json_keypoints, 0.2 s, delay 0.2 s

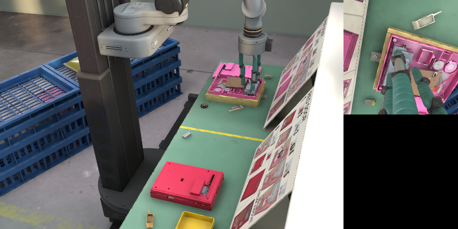R 499 52 819, -1 0 -100, -50 -87 0, 40. Base. Camera 783 -1323 1650, -34 75 -57, 93 36 -7
{"arm": {"points": [499.5, 51.9, 939.4, 513.8, 78.3, 819.3, 483.9, 25.8, 819.4]}, "base": [0.0, 0.0, 0.000]}

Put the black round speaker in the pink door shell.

{"arm": {"points": [453.9, 21.1, 945.3, 462.9, 40.2, 825.3, 443.6, 2.4, 825.4]}, "base": [0.0, -0.1, 0.000]}
